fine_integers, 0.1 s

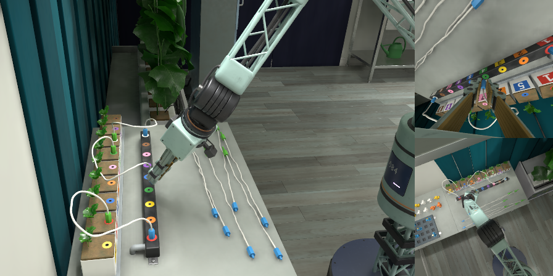R 974 72 918, 42 -34 -84, 64 77 1, 14. Base. Camera 1007 1041 1583, -16 -86 -49, -99 16 4
97445,7161,91810,8876,24275,-2513,1445,0,0,0

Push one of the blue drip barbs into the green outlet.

98265,7023,90937,8828,24046,-2567,0,6,-3,0
